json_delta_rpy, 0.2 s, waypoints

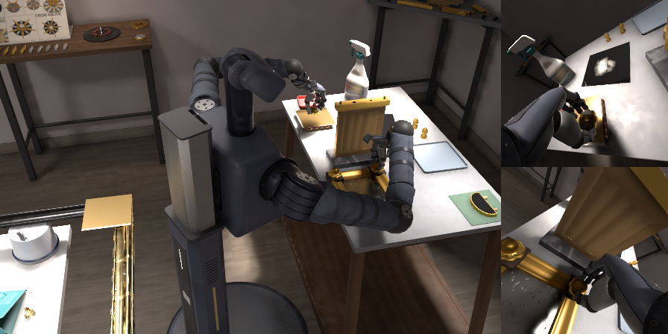R 602 -21 804, 0 -1 -100, 44 90 -1, 25, tips 14 26 124, 21 67 125, 4 66 125, -12 67 121, -28 69 109. L 608 336 851, 0 0 -100, -100 1 0, 40, tips 15 -20 124, 21 -74 125, 4 -75 125, -12 -69 122, -28 -71 109. Base. Camera -561 -975 1887, 44 67 -60, 83 -56 -2

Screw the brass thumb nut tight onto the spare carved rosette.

{"right": {"position": {"x": 0.2, "y": 0.2, "z": 0.8}, "rotation": {"roll": 0.5, "pitch": 0.0, "yaw": 26.0}, "grip": 0.27, "thumb": {"thumb_x": -0.5, "thumb_y": 0.4, "thumb_z": 0.0}, "index": {"index_x": 0.0, "index_y": 0.4, "index_z": 0.1}, "middle": {"middle_x": 0.0, "middle_y": 1.4, "middle_z": 0.4}, "ring": {"ring_x": 0.0, "ring_y": 0.4, "ring_z": 0.0}, "little": {"little_x": 0.0, "little_y": 0.4, "little_z": 0.0}}, "left": {"position": {"x": 0.1, "y": 0.1, "z": -0.1}, "grip": 0.26, "thumb": {"thumb_x": 1.3, "thumb_y": -14.2, "thumb_z": -3.0}, "index": {"index_x": -0.1, "index_y": 9.5, "index_z": -1.7}, "middle": {"middle_x": 0.1, "middle_y": 4.8, "middle_z": -0.8}, "ring": {"ring_x": 0.0, "ring_y": -0.8, "ring_z": 0.1}, "little": {"little_x": 0.1, "little_y": -0.5, "little_z": 0.0}}}
